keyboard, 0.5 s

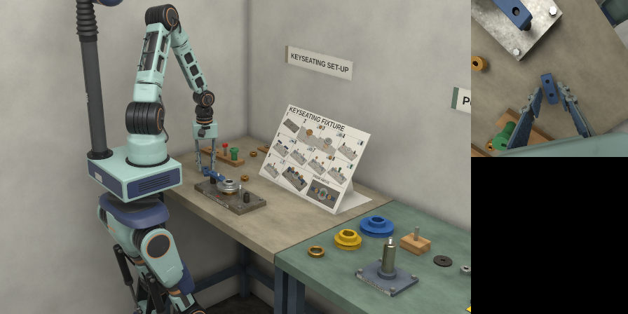R -123 954 2176, 1 100 0, -99 1 -17, 38. Base. Camera 988, 0 39 92, 100 1 0

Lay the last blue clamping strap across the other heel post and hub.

> f10 x3
